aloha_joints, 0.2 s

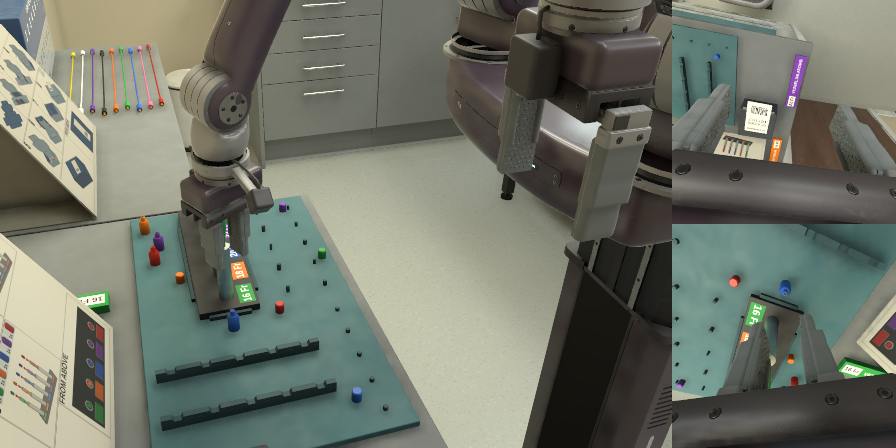R joints -16 38 39 72 -8 32 82, 475 -86 146, 1 -8 -100, 86 52 -3, 31. L joints 22 -5 -4 139 0 50 -22, 269 276 406, 0 1 -100, 0 100 1, 94. Torso joints 915. Base. Camera 556 636 644, -26 -80 -54, -95 30 1
[0.387, -0.093, -0.062, 2.427, -0.008, 0.866, -0.382, 1.00, -0.283, 0.667, 0.678, 1.261, -0.147, 0.552, 1.435, 0.33, 0.915, 0.000, 0.000, 0.000]

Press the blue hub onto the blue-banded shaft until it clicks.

[0.388, -0.093, -0.062, 2.427, -0.008, 0.866, -0.383, 1.00, -0.287, 0.723, 0.695, 1.220, -0.175, 0.521, 1.633, 0.33, 0.915, 0.000, 0.000, 0.000]
